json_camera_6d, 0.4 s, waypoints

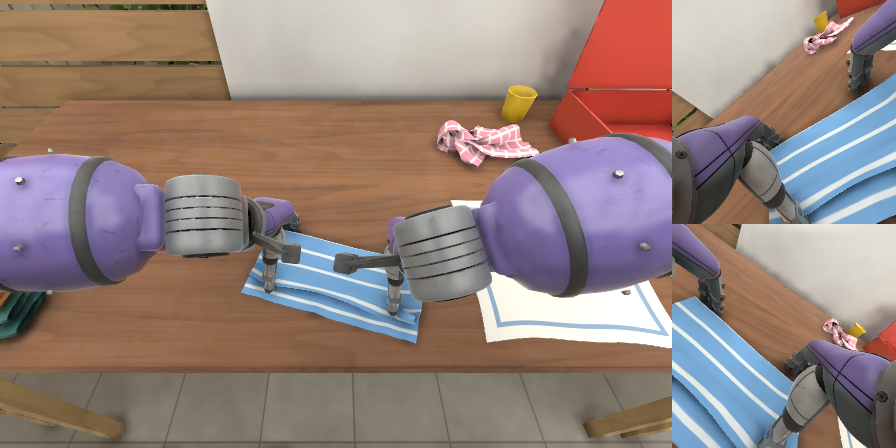R 90 74 485, 0 66 75, 15 -74 65, 96, tips 15 -12 123, 21 106 124, 4 106 125, -12 107 122. L -86 47 509, 0 66 75, -21 74 -64, 96, tips 15 13 123, 21 -106 124, 4 -107 125, -13 -107 122. Base. Head 0 49. Camera 429, 0 -66 -75
{"right": {"position": [0.090, 0.074, 0.485], "rotation": [-0.989, -0.108, 0.099, 0.146, -0.743, 0.653], "gripper": 0.096, "thumb": [0.015, -0.012, 0.123], "index": [0.021, 0.106, 0.124], "middle": [0.004, 0.106, 0.125], "ring": [-0.012, 0.107, 0.122]}, "left": {"position": [-0.086, 0.047, 0.509], "rotation": [0.977, 0.162, -0.139, -0.213, 0.736, -0.642], "gripper": 0.096, "thumb": [0.015, 0.013, 0.123], "index": [0.021, -0.106, 0.124], "middle": [0.004, -0.107, 0.125], "ring": [-0.013, -0.107, 0.122]}, "base": [0.000, 0.000, 0.000], "head": [-0.001, 0.851]}

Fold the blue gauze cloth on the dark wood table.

{"right": {"position": [0.089, 0.077, 0.483], "rotation": [-0.991, -0.097, 0.088, 0.131, -0.749, 0.649], "gripper": 0.096, "thumb": [0.015, -0.012, 0.123], "index": [0.021, 0.105, 0.125], "middle": [0.004, 0.107, 0.125], "ring": [-0.012, 0.107, 0.122]}, "left": {"position": [-0.088, 0.053, 0.504], "rotation": [0.980, 0.151, -0.130, -0.199, 0.739, -0.643], "gripper": 0.096, "thumb": [0.015, 0.013, 0.123], "index": [0.021, -0.106, 0.124], "middle": [0.004, -0.107, 0.124], "ring": [-0.013, -0.107, 0.122]}, "base": [0.000, 0.000, 0.000], "head": [-0.001, 0.851]}
